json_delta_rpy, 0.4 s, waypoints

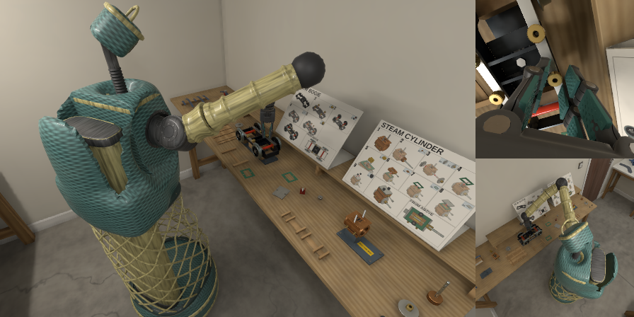R 606 -394 114, 0 -1 -100, 30 -95 1, 24. Base. Camera -593 -818 883, 71 37 -60, 44 -90 -4

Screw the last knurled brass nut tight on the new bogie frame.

{"arm": {"position": {"x": -0.1, "y": 0.0, "z": 0.5}, "rotation": {"roll": 0.1, "pitch": 0.0, "yaw": -0.1}, "grip": 0.00}}
